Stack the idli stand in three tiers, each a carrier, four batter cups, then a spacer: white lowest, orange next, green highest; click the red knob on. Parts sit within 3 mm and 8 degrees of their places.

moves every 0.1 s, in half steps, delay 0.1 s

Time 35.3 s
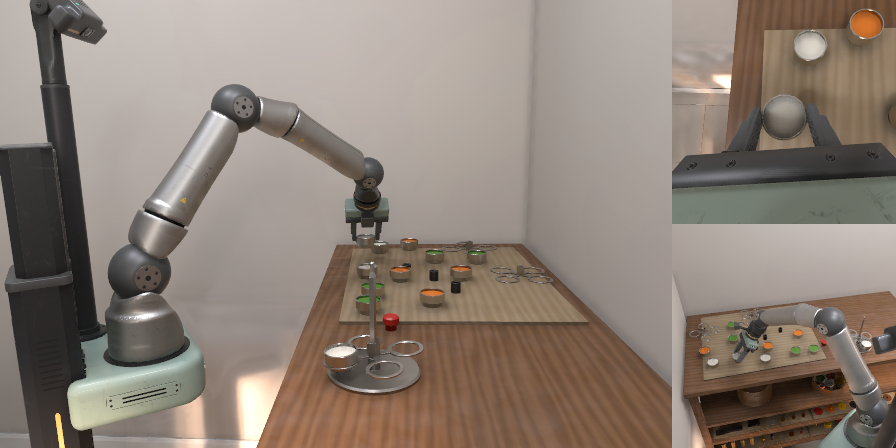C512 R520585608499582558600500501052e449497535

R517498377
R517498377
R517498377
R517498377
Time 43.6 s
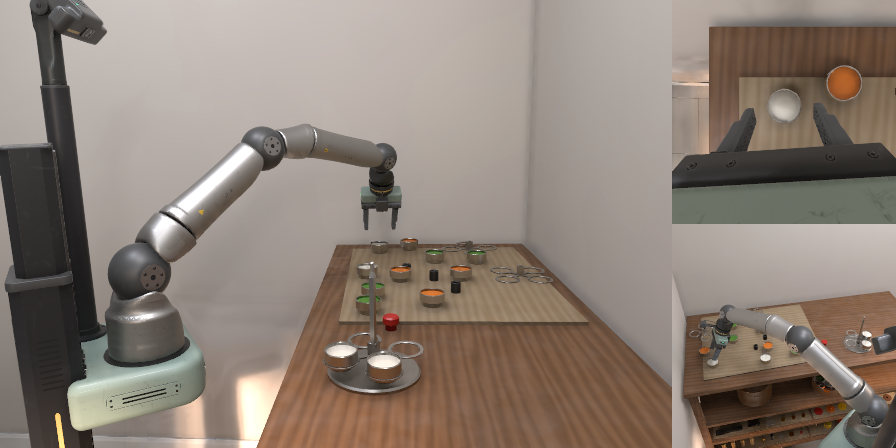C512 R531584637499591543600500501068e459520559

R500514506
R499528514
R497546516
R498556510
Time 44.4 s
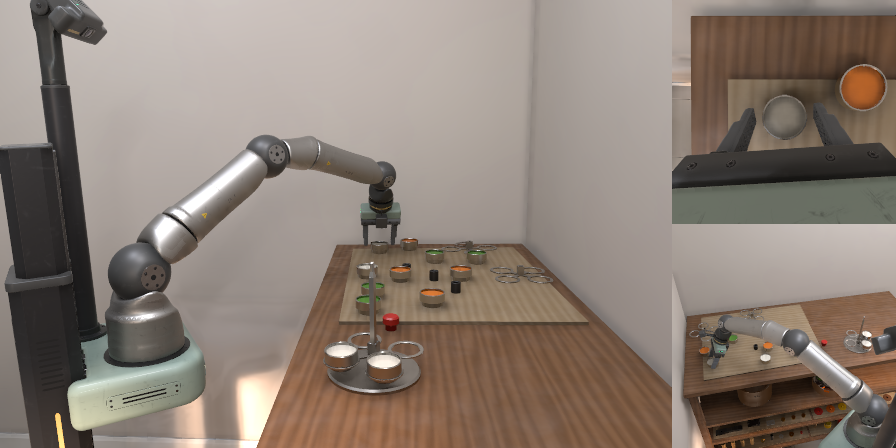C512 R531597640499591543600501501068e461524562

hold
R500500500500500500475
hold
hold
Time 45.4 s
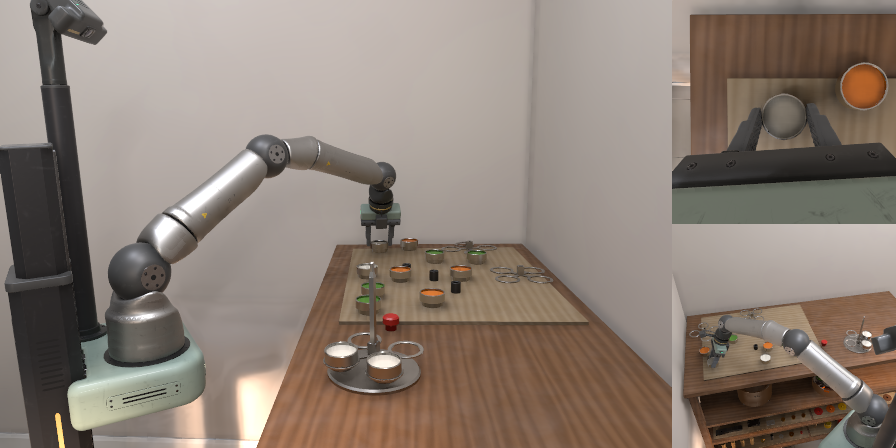C512 R531595640499591542600501501052e461524562

R499454466500494500500
R498462434500488500500
R497474408500486500500
R496484394500484500500
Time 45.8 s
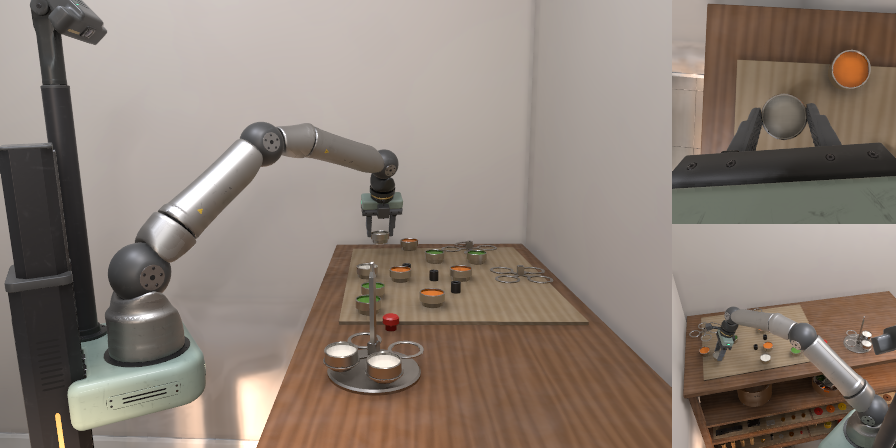C512 R531587629497590542600500507052e459517556

R496494386500480502500
R498498384498480502500
R498498384498480500500
R496498384500480500500
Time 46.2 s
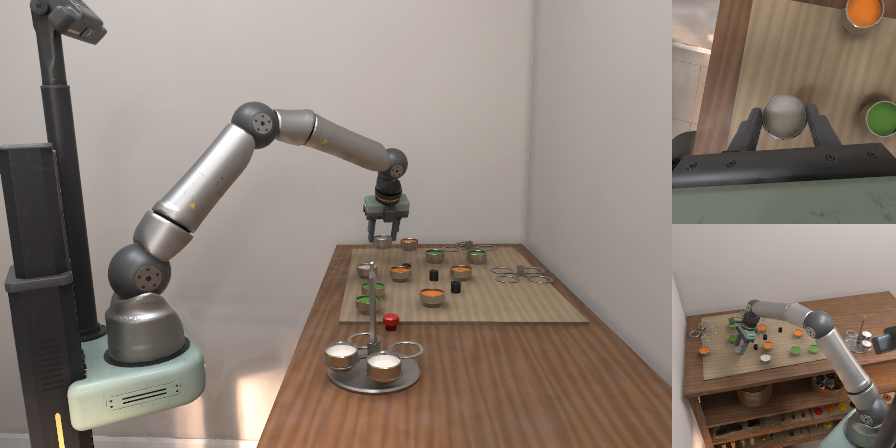C512 R530585604491591541598500521052e458506542

R496498382500482502500
R496498384498482502500
R496498386498480500500
R498500384500480500500
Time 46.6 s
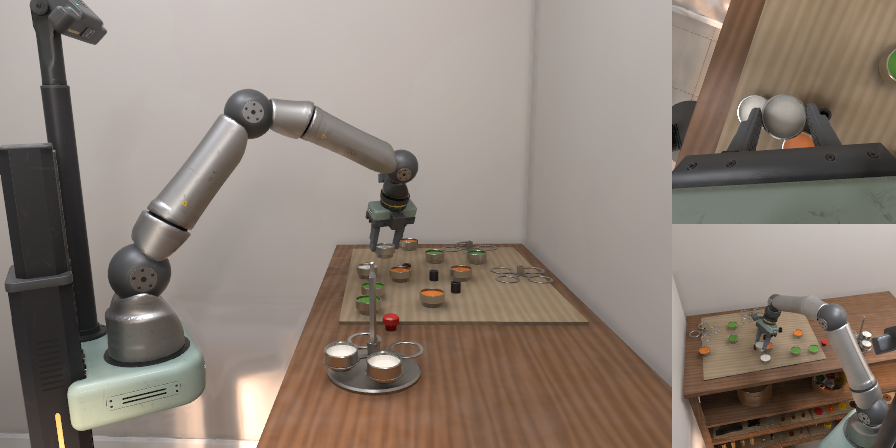C512 R529585574484591539593500538052e457499528

R498498382500482500500
R498498384500482500500
R496498384498480500500
R496498384498480502500
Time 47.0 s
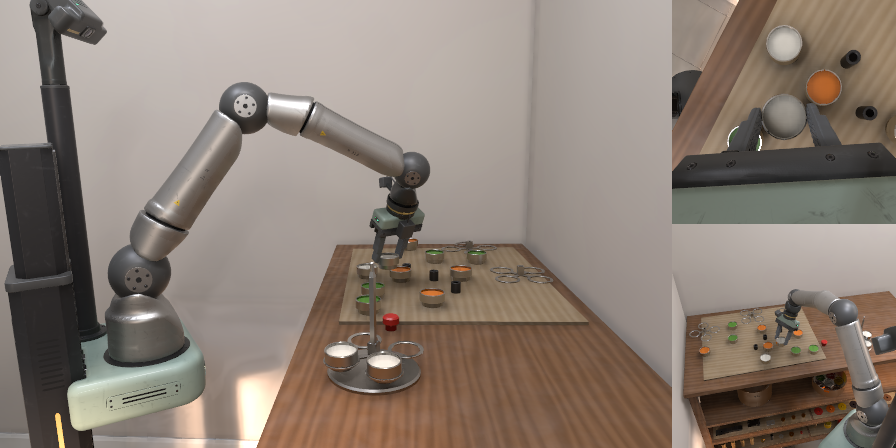C512 R528585551480591537587499549052e457498520

R496498386500482502500
R498498384500482500500
R498498384500482500500
R498498384500482500500
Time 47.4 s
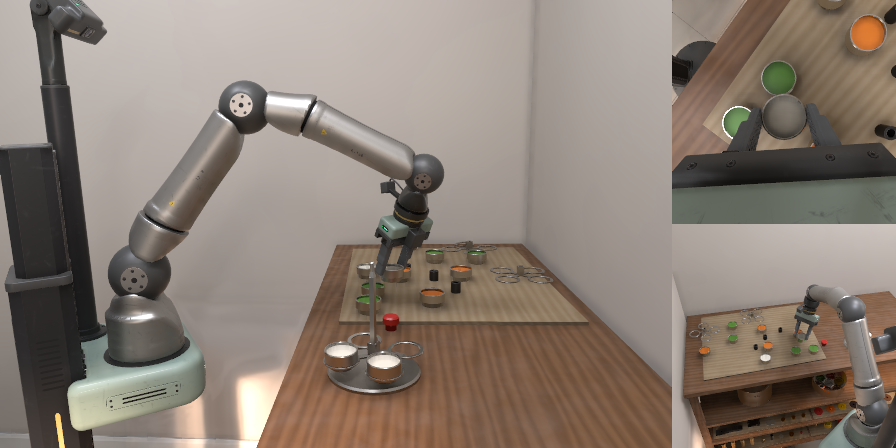C512 R528584525474591534579500561052e459497511

R496498384498480500500
R496498384498480500500
R498498384500482500500
R498500384500482500500
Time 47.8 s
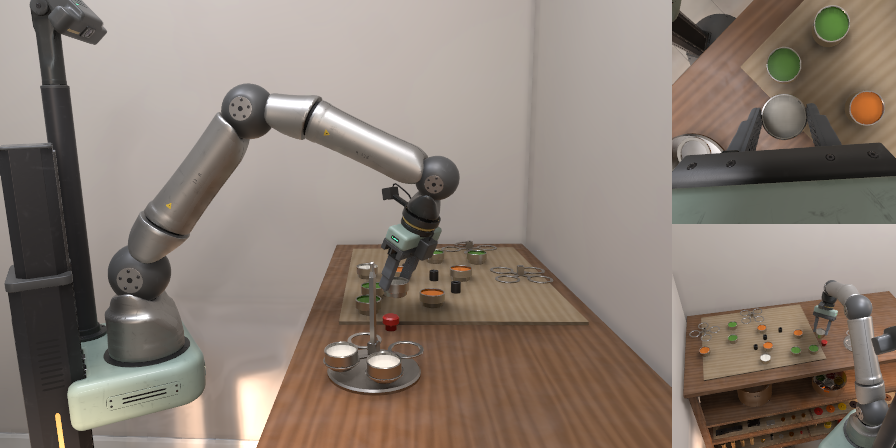C512 R527584499470591529569500572052e462499503

R496498386500480500500
R496498386498480502500
R498498386498482500500
R498500398500484500500
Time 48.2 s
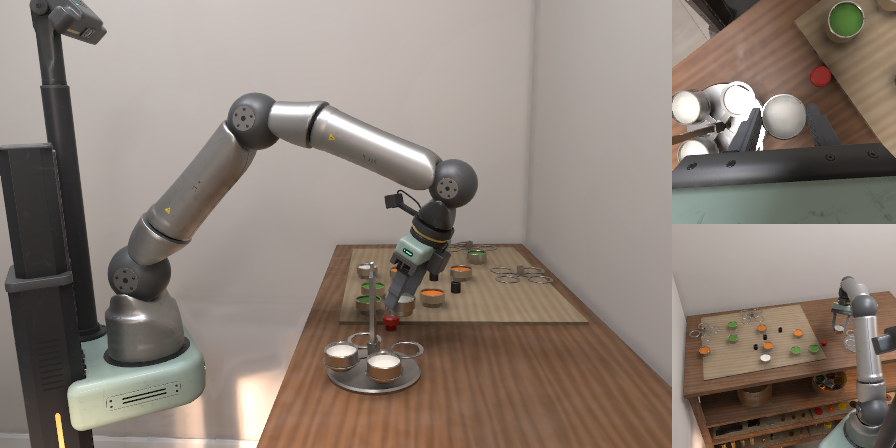C512 R526583473465591524557500582052e466504493

R497500414500486500500
R498500440500490500500
R499498466500494500500
R501498484
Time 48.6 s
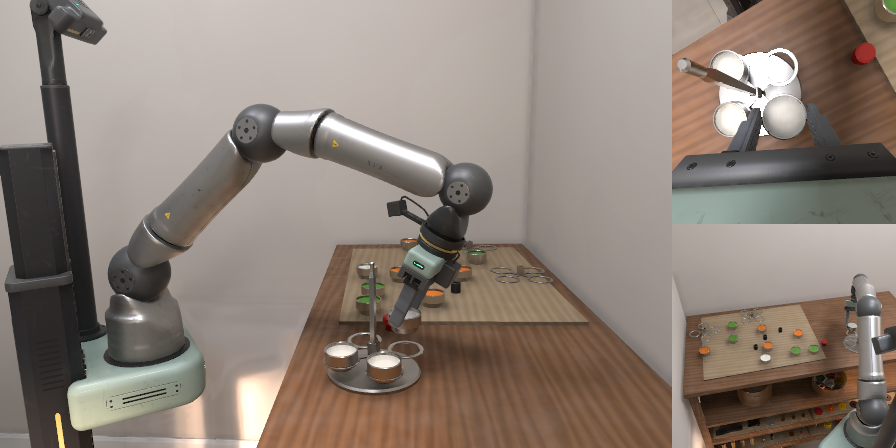C512 R526583456463590522550500587052e469509485

hold
R500500500
hold
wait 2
R500514500
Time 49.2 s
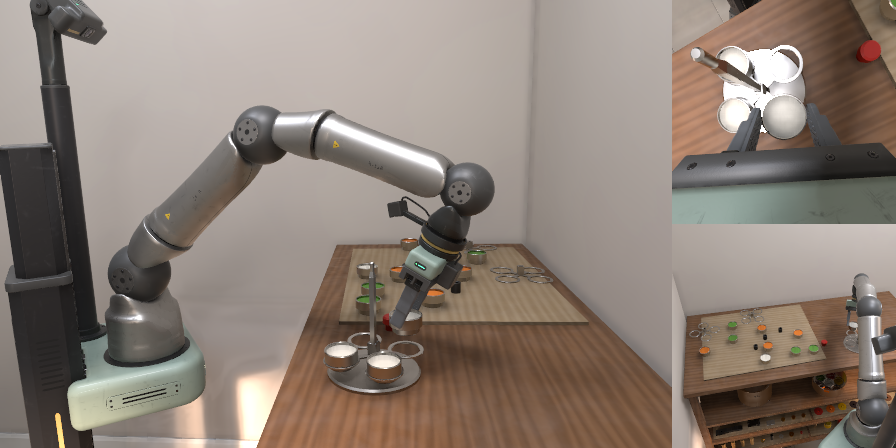C512 R526583455463591521549500587052e470510484

R500528500
R500538500
R500538500
R500532500
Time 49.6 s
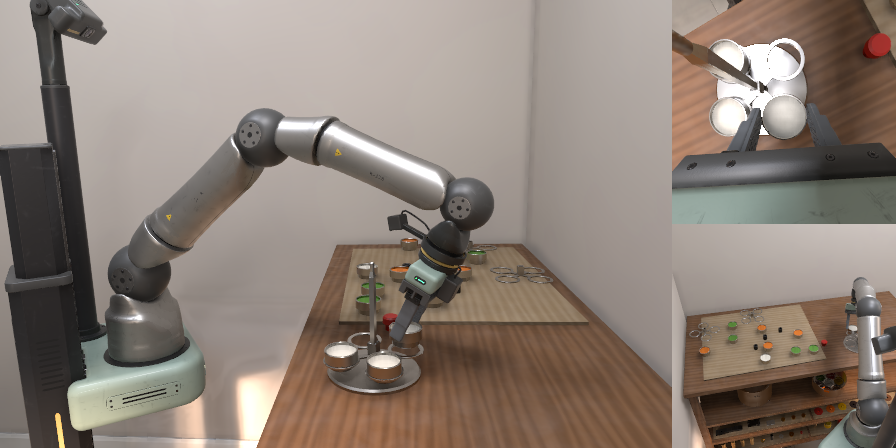C512 R526591455463590521549500587052e471512483

R500524500500500500510
R500512500
R500504500
hold
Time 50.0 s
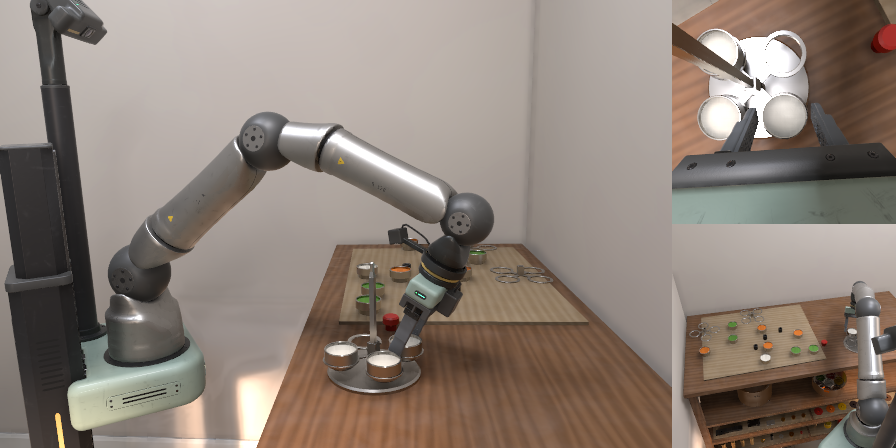C512 R526594455463590521549500587062e472512483

hold
hold
R504488498
R506474498
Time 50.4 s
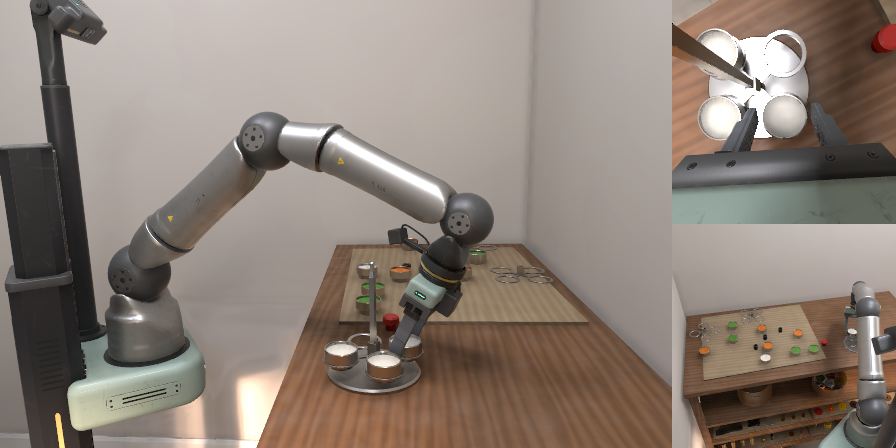C512 R526594455463590521549500587062e472512483

R506466512500496500500
R507464530500488500500
R504472562500480500500
R497484588500474500506
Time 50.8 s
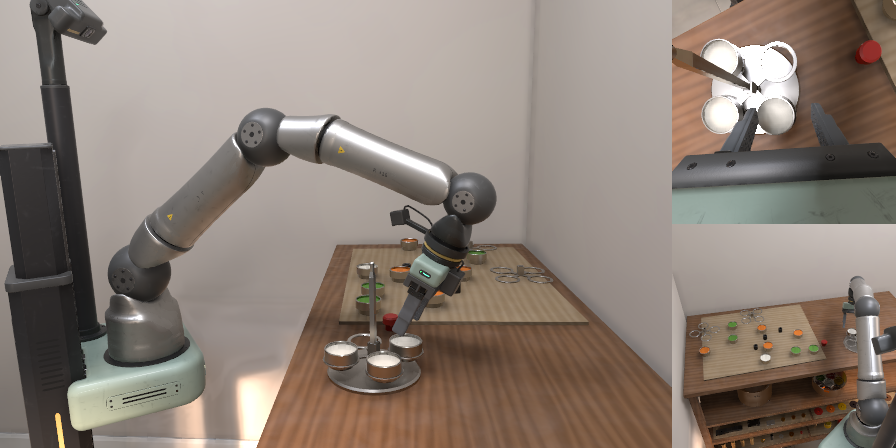C512 R528586459462591519543500590062e471511485

R494492602500470500500
R492498606500470500500
R492500608500470500500
R492498610500468500500
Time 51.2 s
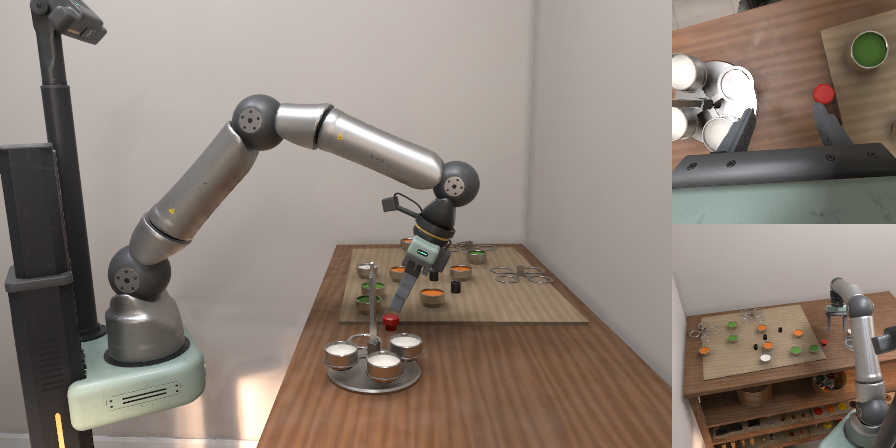C512 R526585482459591509522500598068e467505496

R494498608500468500500
R492498608500470500500
R492498608500470500500
R492498608500468500500
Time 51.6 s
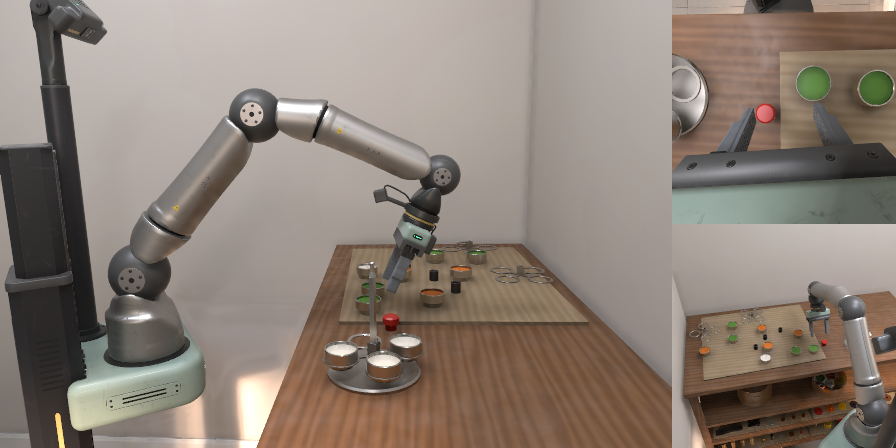C512 R524585507458591499498500600068e464501507

R494498608500468500500
R494498608500470500500
R492500608500470502500
R492500608500468500500
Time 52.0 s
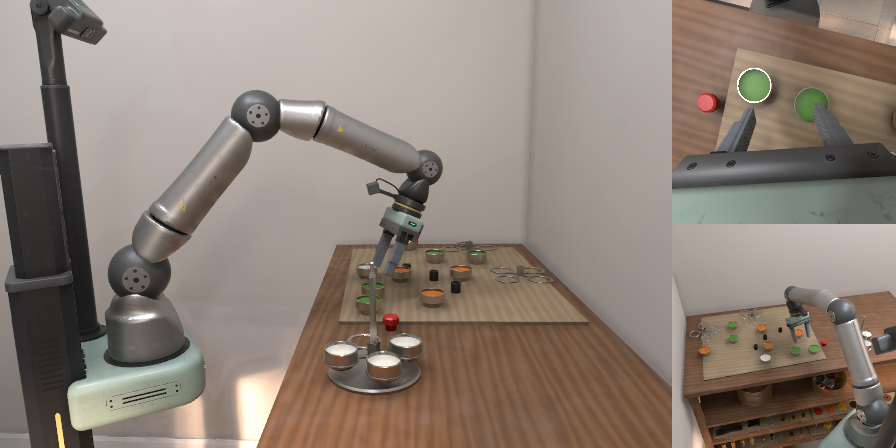C512 R523584531459591488473501596068e463502518

R494498610502468500500
R494498610502470500500
R494500608500470500500
R492500606500470500500
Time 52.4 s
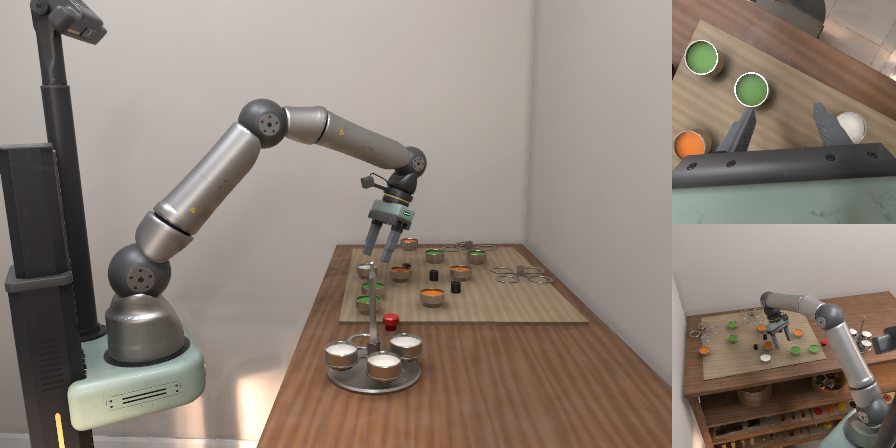C512 R521584556463591479451500587068e464505529

R495500594500472500500
R495498580500476500500
R496500556500484500500
R497500534502492500500
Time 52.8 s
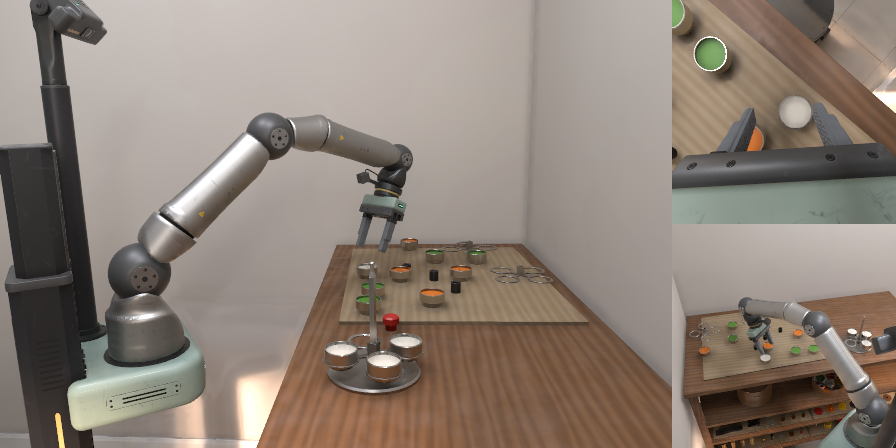C512 R520584575468590472434500575068e466512540

R499500514502496500500
hold
hold
hold
R494512494
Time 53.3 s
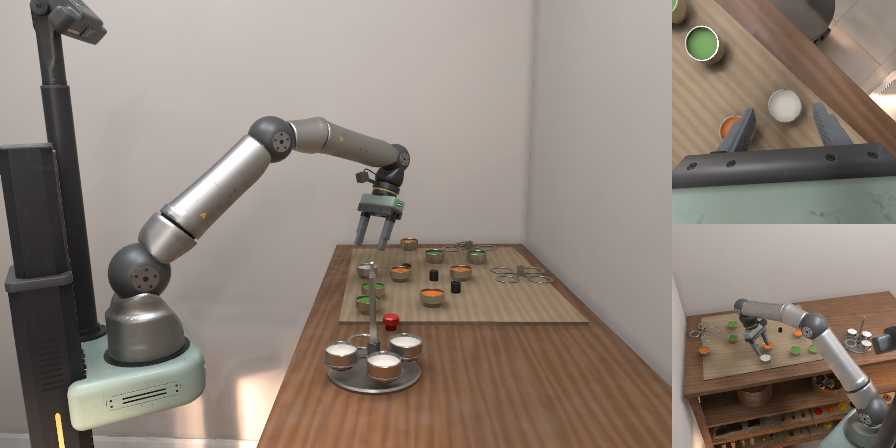C512 R520584578469591471432500573068e466514543

R488528490
R488546492
R492556496
R496548498
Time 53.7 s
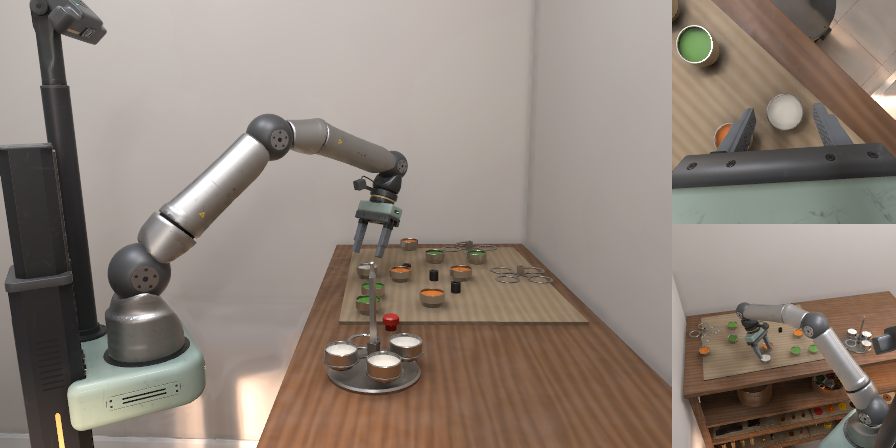C512 R518590577469591471432500573068e466513542

R498532498
R500514500
hold
R500500500
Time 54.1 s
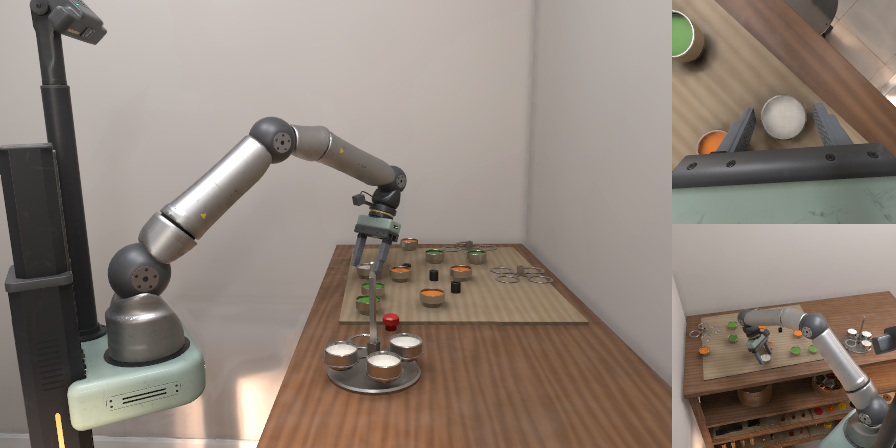C512 R517597576469591471432500574068e467514543

R500500500500500500475
R500500500
hold
hold
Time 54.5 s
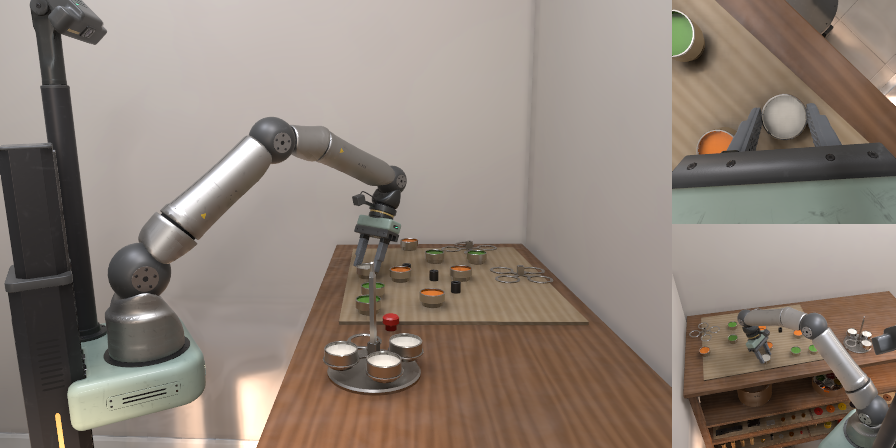C512 R517597577469591471432500574052e467514543

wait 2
R500488500
R500472498
R499458484
R497454462500498500500
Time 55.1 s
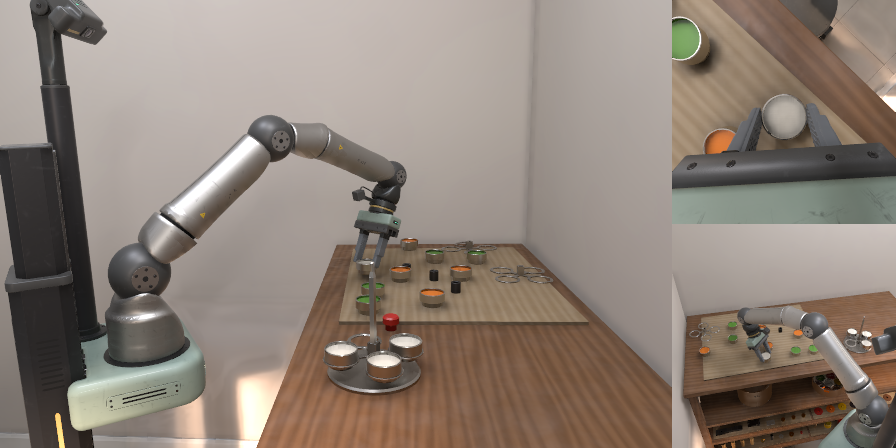C512 R517593576469591472432500573052e466513542

R497460428500496500500
R496474400498494500500
R492486384498494500500
R492494380500494500500
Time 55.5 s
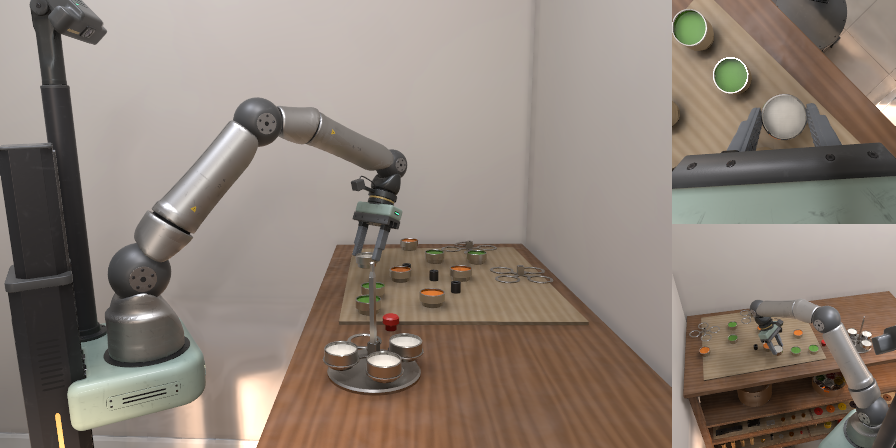C512 R516586558470591470430500571052e461505534

R492496378500494500500
R492496380500494500500
R492494380500494500500
R493496378500492500500
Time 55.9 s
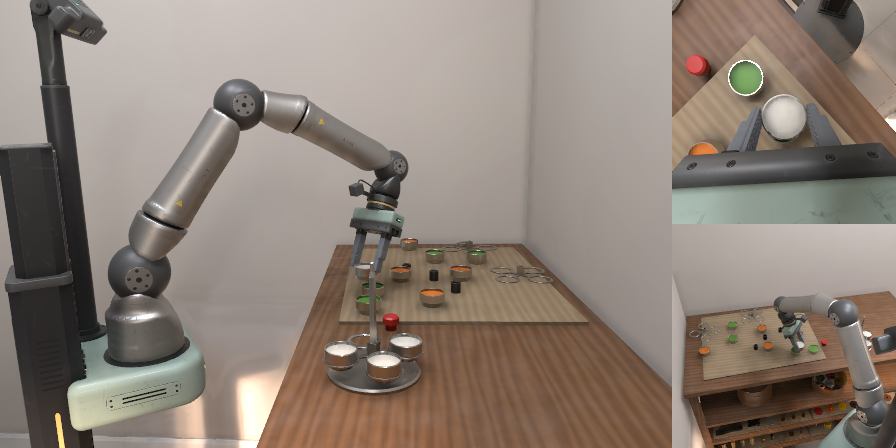C512 R514585531472591469426500568052e454496522

R493496378498492500500
R493496378498494500500
R493496378500494500500
R493496378500494500500
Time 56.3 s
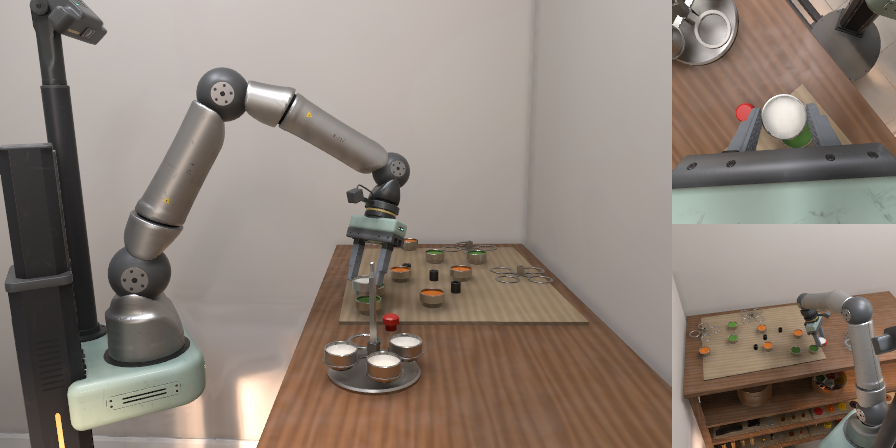C512 R513584503473591468423500564052e448491512

R493496378498494500500
R492496382498494500500
R494496394500494500500
R495496410500494500500
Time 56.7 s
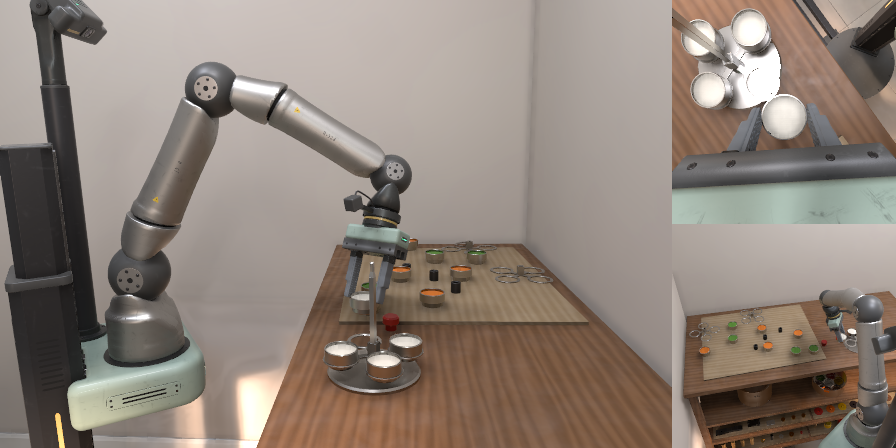C512 R511583476475591466420500560052e445489504

R496498436
R497498462498498500500
R499500484
hold
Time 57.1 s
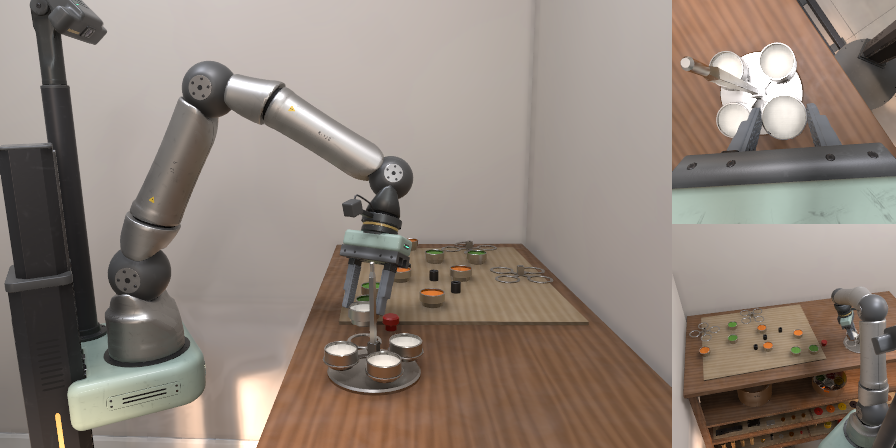C512 R510583464476591465418500558052e445489500

R500500500
hold
R500502500
R500514500
R500526500
R502536500
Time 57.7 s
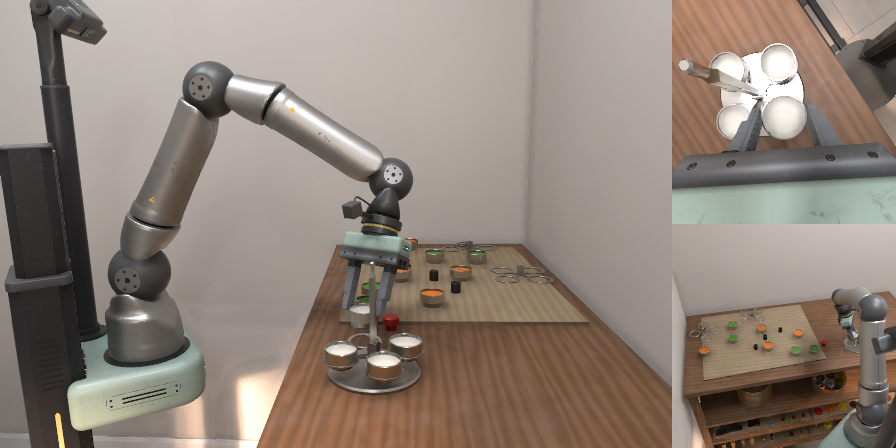C512 R510585463475590465418500558052e446490500

R500538500
R500532500
R500522500502500500510
R500514500
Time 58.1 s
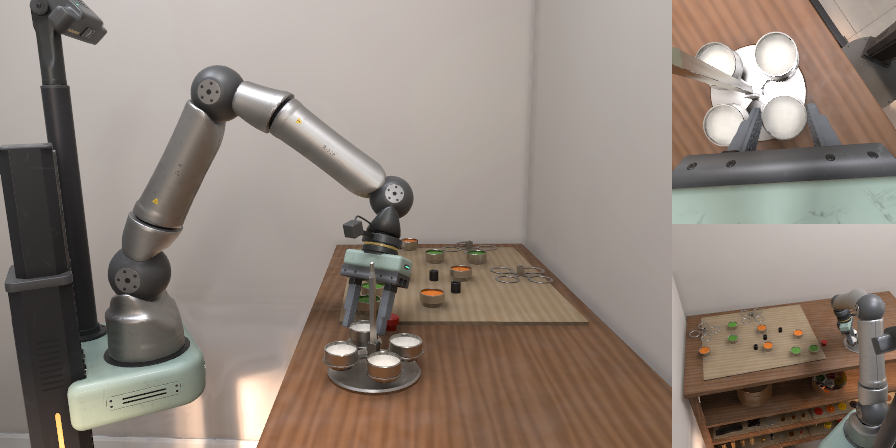C512 R510592463475590465419500558052e449492500

R500506500500500500500
hold
hold
hold
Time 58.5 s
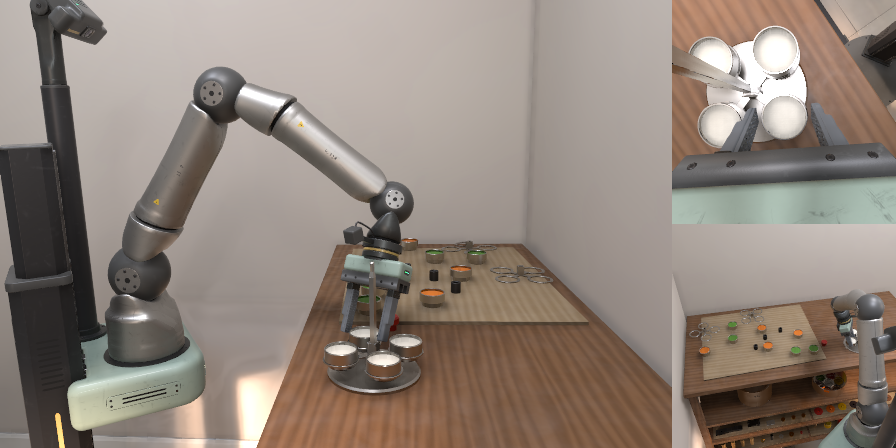C512 R510594463475591466419500558062e450492500

R502486504
R506472510500498500500
R519464527498494500500
R534464545498488500500
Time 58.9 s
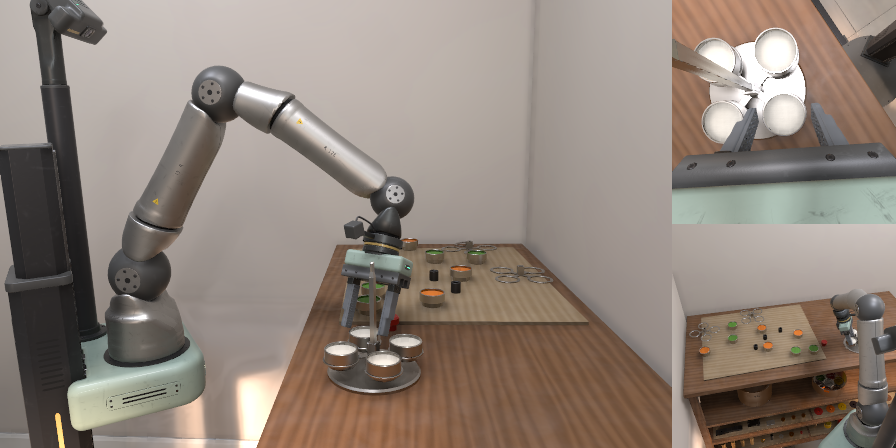C512 R511591464476591465418500557062e449491500

R547476570496480502500
R559488586496476504475
R565498594496472504500
R565502594494470502500
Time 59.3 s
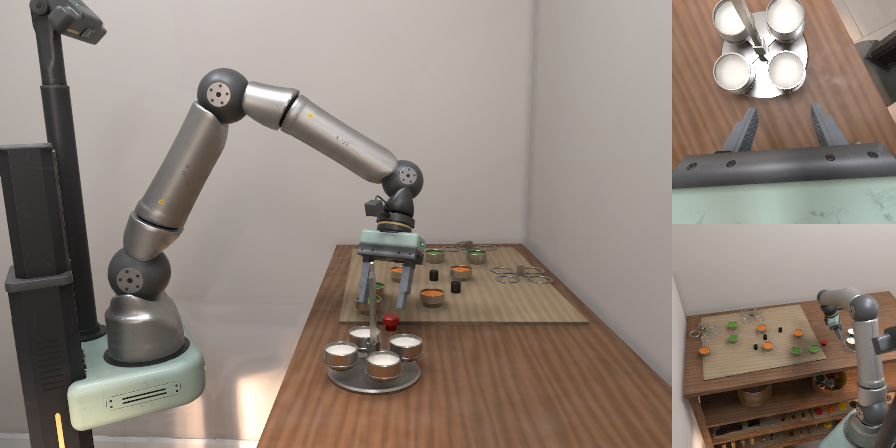C512 R523585482480589459410500543044e454494507

R565502594494472502500
R567502595494472502500
R567502593494472500500
R565502594494470500500
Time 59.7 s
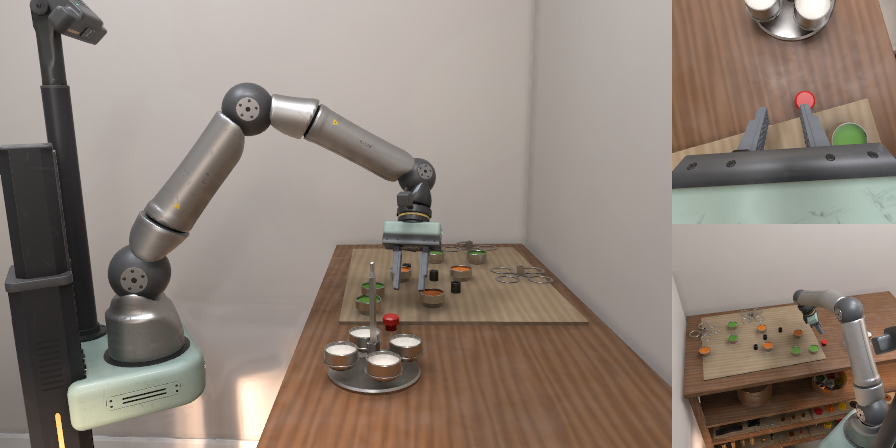C512 R536586500488587452403500525037e461499514

R565502594494470502500
R565502594494472500500
R567502595494472500500
R565502592494472500500
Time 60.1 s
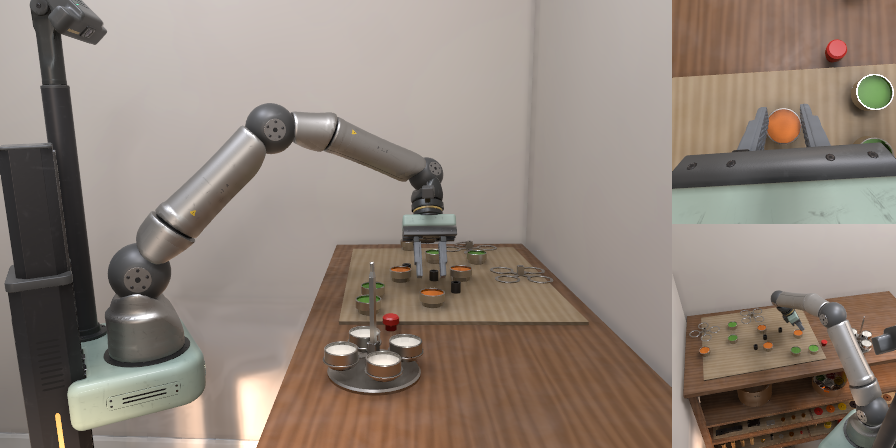C512 R552586524500584446400500500037e472513527

R559502582496474498500
R549500572496476498500
R534500549496484498500
R521502531498490500500
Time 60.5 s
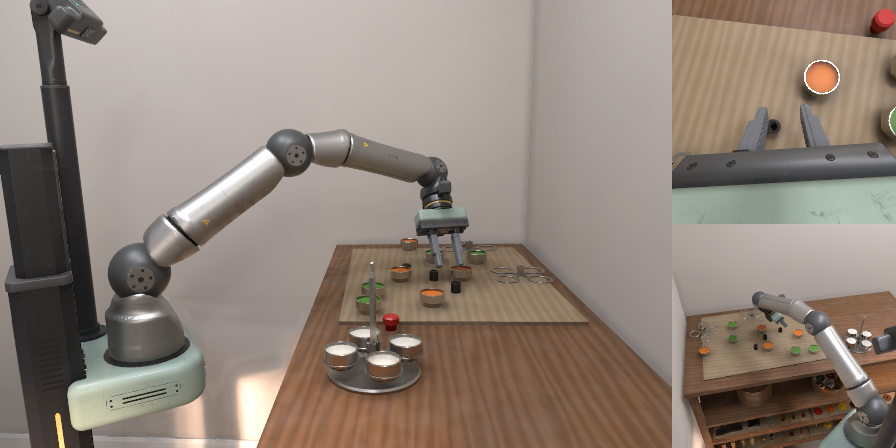C512 R563586540510582444402500483037e477522535

R510500510
hold
R500500500500500498500
hold
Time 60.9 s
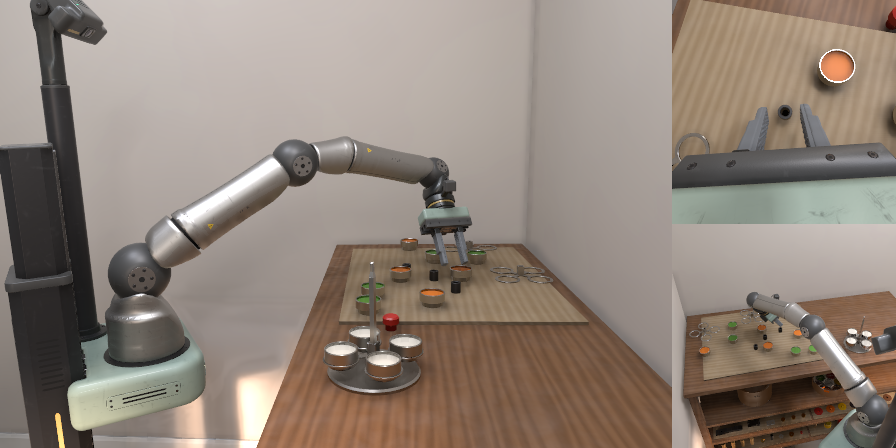C512 R566586544512582444402499478037e479526538

hold
R502512492
R503528484
R503546484
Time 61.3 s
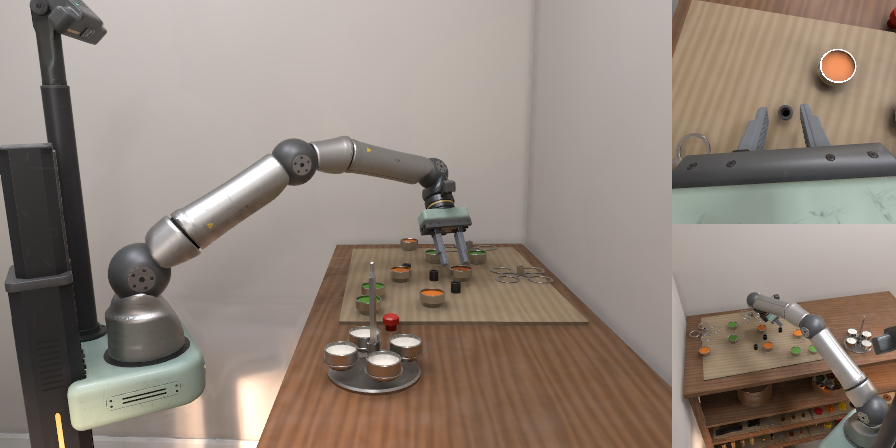C512 R566587544513582444402500478037e478526537

R502556490
R502548496
R500532498
R500516500
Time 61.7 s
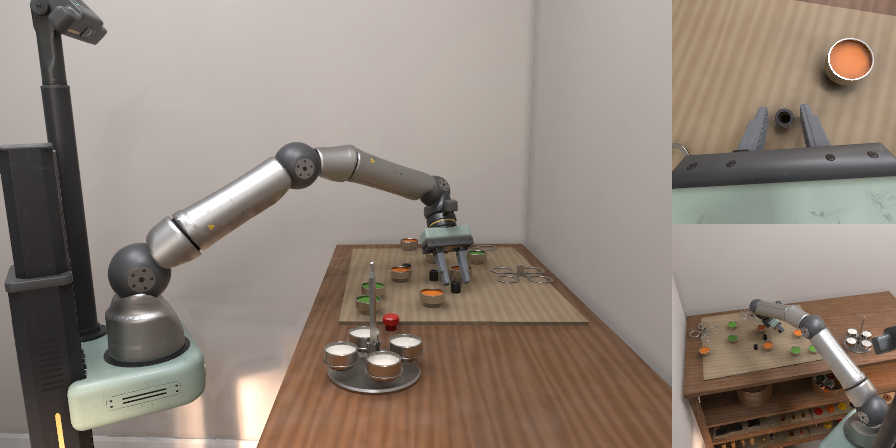C512 R567598541513582444402500478037e480528537

hold
hold
R500498500500500500475
R500500500
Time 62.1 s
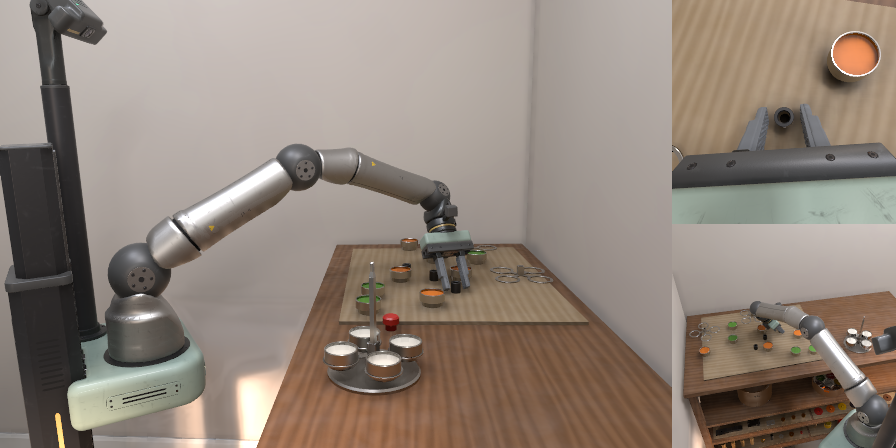C512 R567600541513582444402500478037e480529537

hold
hold
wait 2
R500488500
R498474498
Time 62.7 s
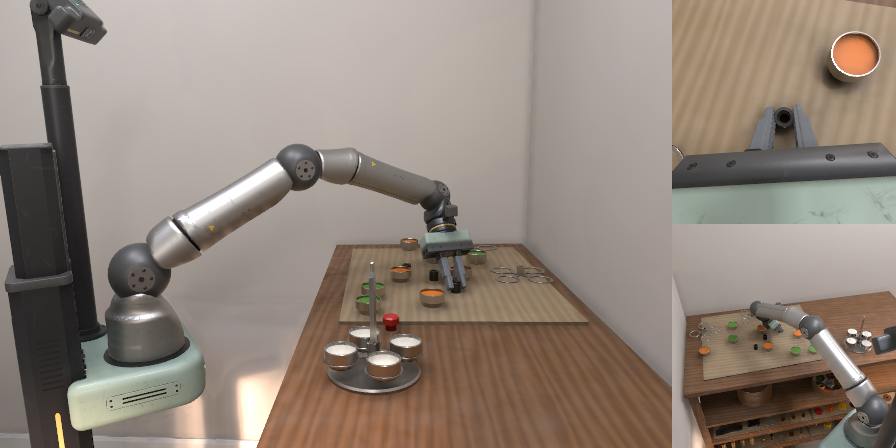C512 R567600541513582444402500478020e480529537

R490454488
R483442471
R466438447
R453444424
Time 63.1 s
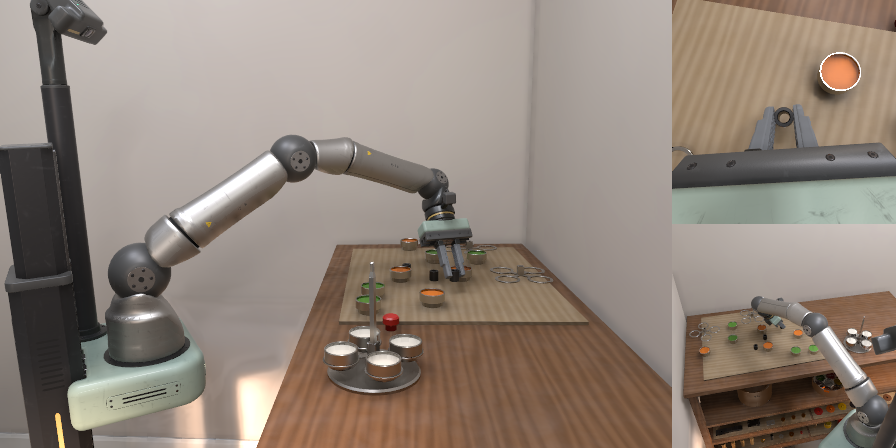C512 R565591538513582444402500478020e477522535

R443450412
R441458408
R441460408
R441460408
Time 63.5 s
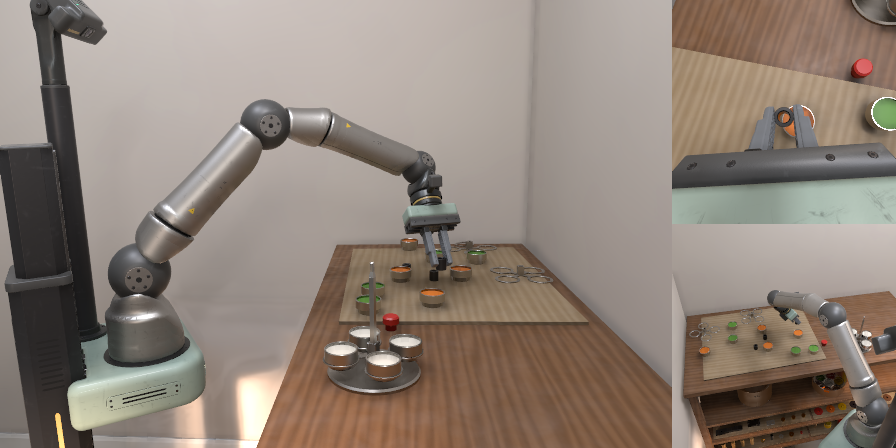C512 R553580520513582444402501478020e464504524

R441460408
R441460408
R441462406
R439460406
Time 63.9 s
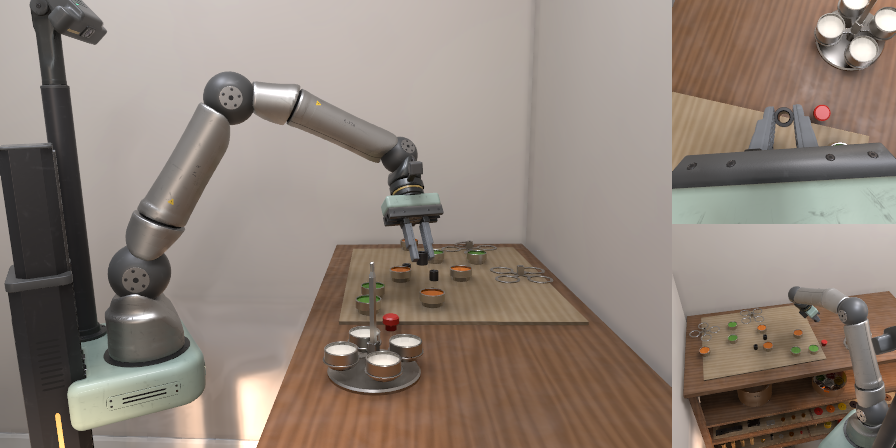C512 R540571499513582444402500478020e449492514

R441460408
R441460408
R441460408
R441462410
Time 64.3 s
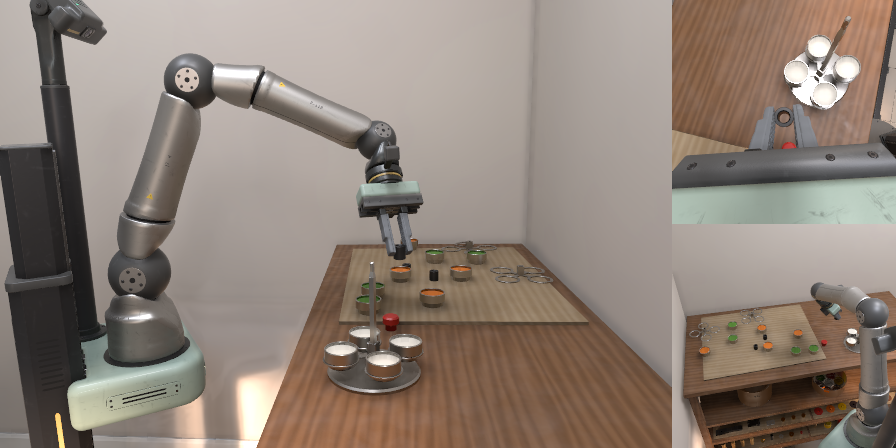C512 R526562478513582444402500478020e433484507

R449466420
R458472434
R472480455
R483488471
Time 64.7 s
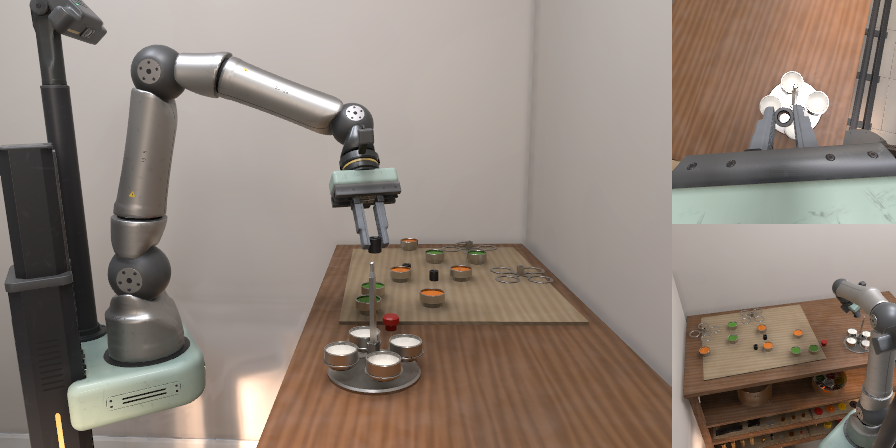C512 R515554460513582444402500478020e421481503

R492494488
hold
R500500500
hold
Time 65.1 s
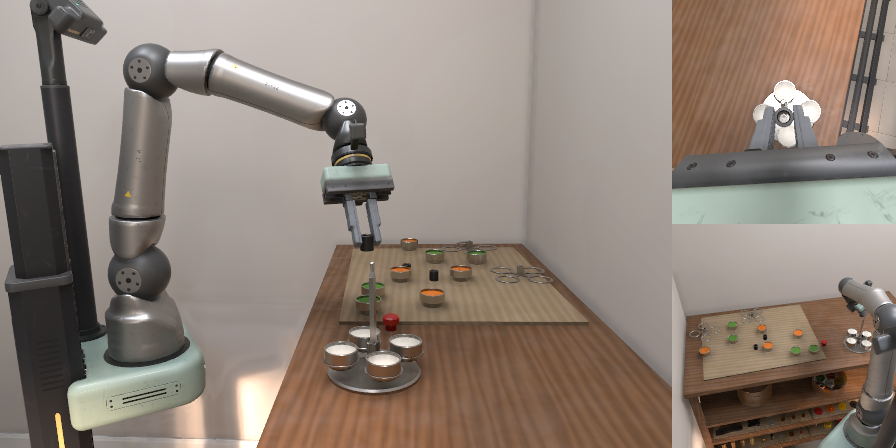C512 R512553456513582444402500478020e419481503

R502500498
R504500488
R507500478
R507506474
R505512476
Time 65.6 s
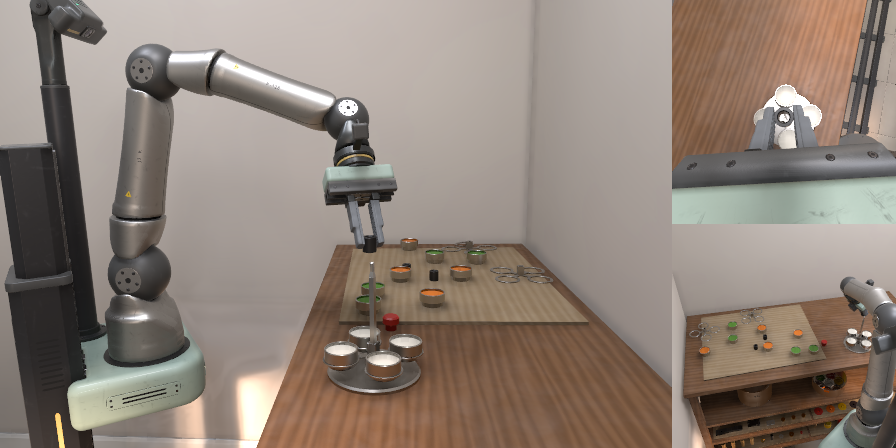C512 R514553453513582444402500478020e420481503

R503516486
R500520496
R500524500
R500528502
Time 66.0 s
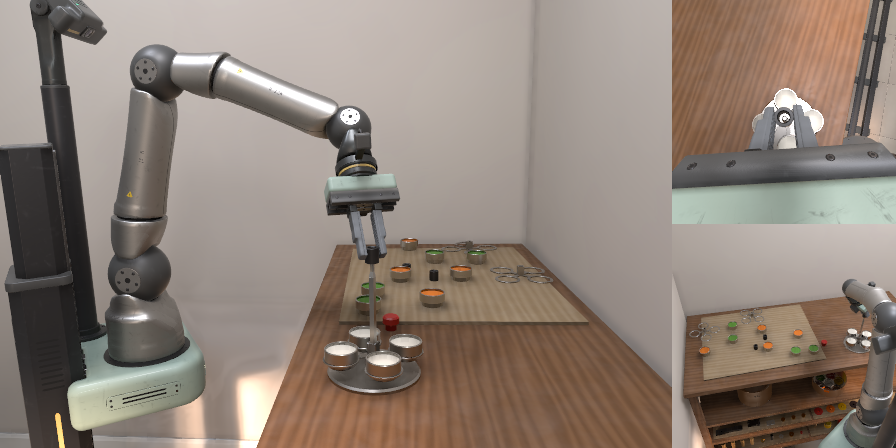C512 R514557450513582444402500478020e422481502

R500532502
R500538500
R502550500
R500564502
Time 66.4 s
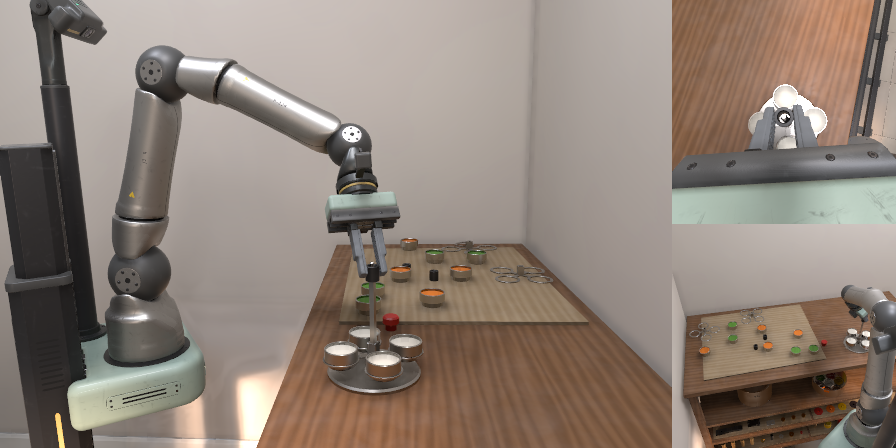C512 R514565450513582444402500478020e425482502

R500574500
R500578500
R500570500
R500554500
